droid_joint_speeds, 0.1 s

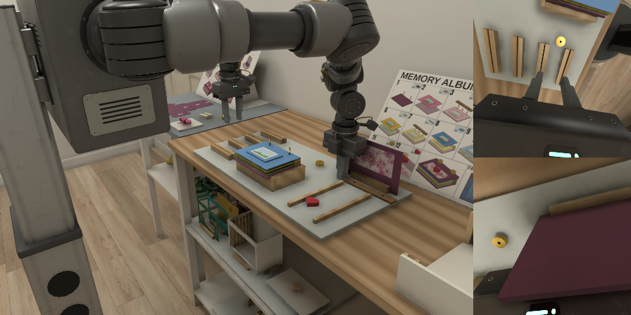R joints 90 11 -128 67 -54 14 -30, 609 -180 26, 0 1 -100, 0 -100 -1, 0. L joints 100 23 -114 110 -68 2 85, 480 171 133, 0 0 -100, -100 1 0, 36. Torso joints 787. Base. Camera -115 -812 512, 47 78 -41, 84 -54 -5

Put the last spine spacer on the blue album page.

[0.01, 0.06, -0.01, 0.04, 0.01, -0.01, -0.03, 1.00, 0.00, 0.00, 0.00, 0.00, 0.00, 0.00, 0.01, 0.67, 0.000, 0.000, 0.000, 0.00]
